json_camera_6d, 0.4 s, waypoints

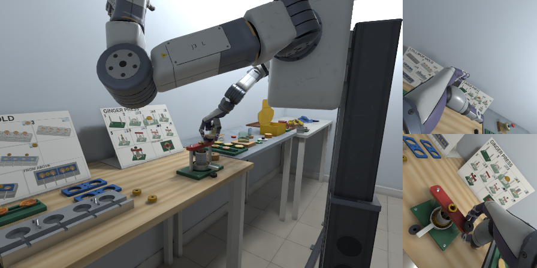R 43 16 1086, 0 98 19, -96 -5 29, 33, tips 15 23 124, 24 71 126, 7 71 125, -10 40 66, -21 39 59. L -214 -393 756, 17 16 97, 99 -5 -16, 96, tips 15 12 123, 21 -106 124, 4 -106 125, -13 -107 122, -28 -104 102. Base. Camera 368, 1 -98 -19
{"right": {"position": [0.043, 0.016, 1.086], "rotation": [-0.296, 0.184, -0.937, -0.955, -0.052, 0.291], "gripper": 0.033, "thumb": [0.015, 0.023, 0.124], "index": [0.024, 0.071, 0.126], "middle": [0.007, 0.071, 0.125], "ring": [-0.010, 0.040, 0.066], "little": [-0.021, 0.039, 0.059]}, "left": {"position": [-0.214, -0.393, 0.756], "rotation": [-0.022, -0.986, 0.164, 0.985, -0.049, -0.163], "gripper": 0.096, "thumb": [0.015, 0.012, 0.123], "index": [0.021, -0.106, 0.124], "middle": [0.004, -0.106, 0.125], "ring": [-0.013, -0.107, 0.122], "little": [-0.028, -0.104, 0.102]}, "base": [0.000, 0.000, 0.000]}

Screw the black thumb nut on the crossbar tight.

{"right": {"position": [0.041, 0.015, 1.088], "rotation": [-0.023, 0.187, -0.982, -1.000, -0.016, 0.020], "gripper": 0.032, "thumb": [0.016, 0.022, 0.124], "index": [0.024, 0.071, 0.126], "middle": [0.007, 0.071, 0.125], "ring": [-0.010, 0.040, 0.066], "little": [-0.021, 0.039, 0.059]}, "left": {"position": [-0.215, -0.393, 0.755], "rotation": [-0.023, -0.986, 0.163, 0.985, -0.050, -0.163], "gripper": 0.096, "thumb": [0.015, 0.012, 0.123], "index": [0.021, -0.106, 0.124], "middle": [0.004, -0.106, 0.125], "ring": [-0.013, -0.107, 0.122], "little": [-0.028, -0.104, 0.102]}, "base": [0.000, 0.000, 0.000]}
